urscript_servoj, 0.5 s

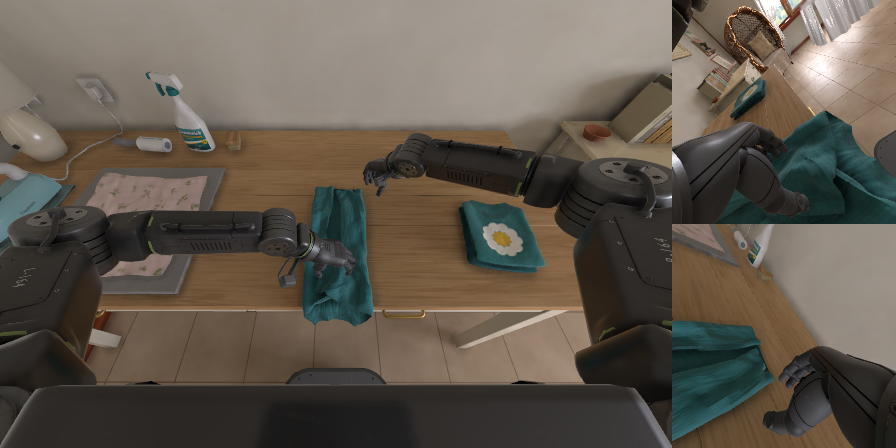R joints 82 35 -101 85 63 -41 35, 614 -108 901, 1 0 -100, 88 47 1, 39, tips 13 14 104, 17 65 105, 3 66 105, -11 66 102, -23 67 92. L joints 67 40 -97 119 64 -43 0, 370 6 861, 0 0 -100, -13 99 0, 56, tips 13 -6 105, 18 -74 106, 4 -76 105, -10 -75 102, -23 -78 91. Torso joints 744. Base. Head 0 54. Camera 127 0 1403, 58 0 -81, 0 -100 0
servoj([1.4288, 0.6194, -1.7584, 1.4905, 1.0950, -0.7166, 0.6176]) # right
rq_move(132) # right
set_thumb([0.013, 0.014, 0.104]) # right
set_index([0.017, 0.065, 0.105]) # right
set_middle([0.003, 0.066, 0.105]) # right
set_ring([-0.011, 0.066, 0.102]) # right
set_little([-0.023, 0.067, 0.092]) # right
servoj([1.1765, 0.6902, -1.7011, 2.0694, 1.1110, -0.7419, 0.0017]) # left
rq_move(78) # left
set_thumb([0.013, -0.006, 0.105]) # left
set_index([0.018, -0.074, 0.106]) # left
set_middle([0.004, -0.076, 0.105]) # left
set_ring([-0.010, -0.075, 0.102]) # left
set_little([-0.023, -0.078, 0.091]) # left
set_torso([0.744])
set_base([0.000, 0.000, 0.0000])
set_head([-0.0015, 0.9495])

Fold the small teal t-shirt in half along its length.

servoj([1.4099, 0.5193, -1.7476, 1.3571, 1.1160, -0.7137, 0.6069]) # right
rq_move(128) # right
set_thumb([0.013, 0.013, 0.104]) # right
set_index([0.017, 0.066, 0.105]) # right
servoj([1.2364, 0.7008, -1.6157, 1.9184, 1.1206, -0.7814, 0.1964]) # left
rq_move(158) # left
set_thumb([0.013, -0.024, 0.103]) # left
set_index([0.018, -0.062, 0.105]) # left
set_middle([0.004, -0.064, 0.105]) # left
set_ring([-0.010, -0.066, 0.102]) # left
set_little([-0.023, -0.068, 0.092]) # left
